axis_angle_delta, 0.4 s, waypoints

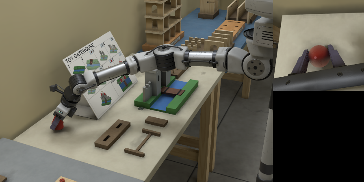R 926 399 33, 48 24 -84, 43 -90 -1, 48. Base. Camera -174 1211 839, 56 -69 -45, -79 -62 -4

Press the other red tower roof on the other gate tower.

position: -7.0 -8.7 8.3; rotation: -0.12 0.08 -0.99 2.2; gripper: 3.8
base: 0.0 0.0 0.0
